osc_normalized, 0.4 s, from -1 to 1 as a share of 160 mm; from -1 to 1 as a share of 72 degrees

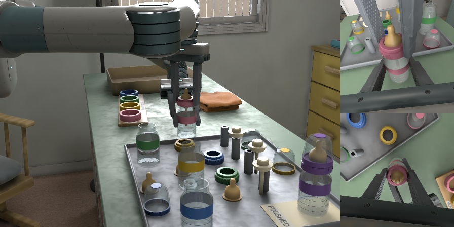R 608 -159 116, 0 0 -100, -69 72 0, 55. L 608 -164 50, -13 -86 -50, -99 14 0, 56. Base. Camera 260 -1221 442, 26 91 -31, 96 -28 -2

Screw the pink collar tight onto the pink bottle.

[0.005, -0.001, -0.021, 0.001, 0.000, -0.010, 0.27, 0.000, 0.000, 0.000, 0.000, 0.000, 0.000, 0.21, 0.000, 0.000, 0.000]
